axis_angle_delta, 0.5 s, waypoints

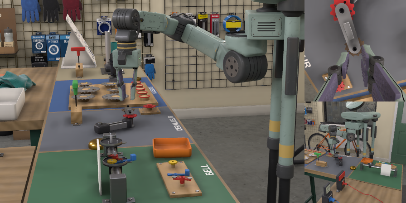R 609 67 90, 0 0 -100, 100 -4 0, 21. Base. Camera 309 1680 452, 13 -96 -23, -99 -13 -1

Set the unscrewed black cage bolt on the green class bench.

position: 0.0 -0.1 -0.9; rotation: 0.00 0.01 1.00 5.9; gripper: 1.8
base: 0.0 0.0 0.0
